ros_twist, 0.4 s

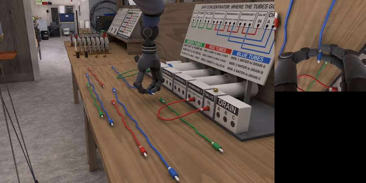R 670 -460 39, 0 0 -100, 99 11 0, 3, tips 0 -15 158, 15 8 161, -15 13 159. Base. Camera 63 -1277 391, 53 79 -32, 83 -56 0

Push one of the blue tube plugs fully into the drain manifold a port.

twist: {linear: {x: -0.011, y: -0.161, z: 0.075}, angular: {x: 0.00, y: 0.00, z: 0.49}}
gripper: {position: 0.000}
thumb: {thumb_x: 0.000, thumb_y: 0.000, thumb_z: 0.000}
index: {index_x: 0.000, index_y: 0.000, index_z: 0.000}
middle: {middle_x: 0.000, middle_y: 0.000, middle_z: 0.000}
cmd_vel: {linear: {x: 0.000, y: 0.000}, angular: {z: 0.000}}
